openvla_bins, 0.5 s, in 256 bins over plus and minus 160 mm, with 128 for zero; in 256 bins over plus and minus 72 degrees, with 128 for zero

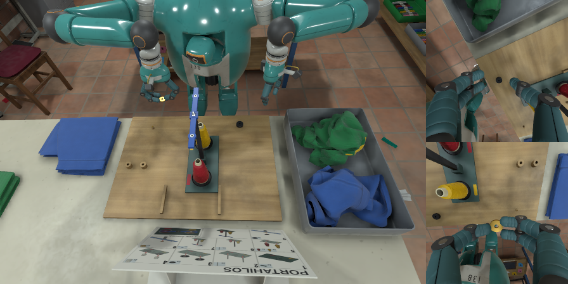R -176 -147 796, 1 57 82, -100 -1 2, 13, tips 0 -18 130, 12 13 130, -12 13 131. L 195 -160 801, 7 56 83, -48 74 -46, 43, tips 0 31 145, 12 -30 147, -12 -30 146. Base. Camera 1622, -6 -56 -83

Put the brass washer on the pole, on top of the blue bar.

157 117 51 127 128 129 0 128 128 128 128 128 128 128 128 128 128 128 128 128 128 128 89 128 128 128 128 128 128 128 128 128 128 128 128
